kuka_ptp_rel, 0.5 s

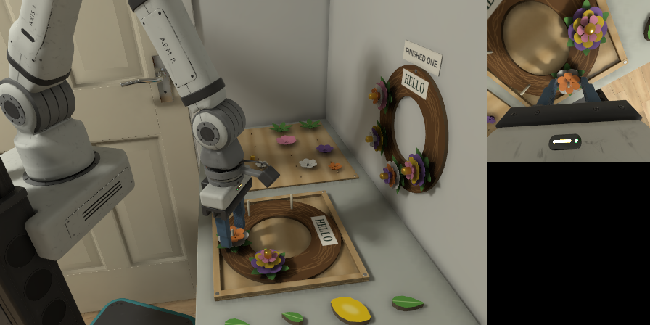R joints 95 32 124 0 23 0, 19 -428 40, 0 -1 -100, -100 9 0, 48. Torso joints 526. Base. Camera -473 -663 499, 81 33 -50, 33 -94 -8

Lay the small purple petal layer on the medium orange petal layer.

PTP_REL {A1 -7.74, A2 -6.24, A3 3.78, A4 -0.08, A5 2.38, A6 7.83}
GRIP(39.5)
